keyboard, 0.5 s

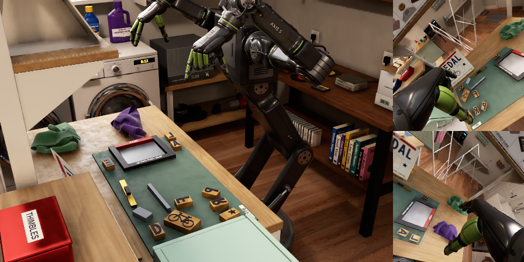R -172 390 1533, 0 100 0, -94 0 -34, 96, tips 15 -12 123, 21 106 124, 4 106 125, -13 107 122, -28 104 102. L 22 390 1152, 0 100 0, 94 0 34, 72, tips 15 12 123, 15 -105 124, 6 -44 75, -10 -40 66, -21 -39 60. Base. Camera 788, -1 44 90, 100 2 0

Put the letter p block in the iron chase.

L> d3 f39 s10 e11 x20 thumb 0 -12 2 index 0 17 2
